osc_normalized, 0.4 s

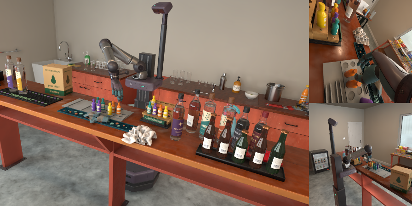R 545 76 129, 0 0 -100, 67 74 0, 27, tips 15 26 125, 24 68 125, 7 68 126, -10 40 66, -22 39 60. Base. Camera 1826 819 674, -88 -32 -35, -37 92 9

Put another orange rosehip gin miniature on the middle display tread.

[0.005, 0.009, -0.047, 0.000, 0.000, 0.000, 0.42, 0.000, 0.000, 0.000, 0.000, 0.000, 0.000, 0.000, 0.000, 0.000, 0.000, 0.000, 0.000, 0.000, 0.000, 0.000, 0.000, 0.000, 0.000]
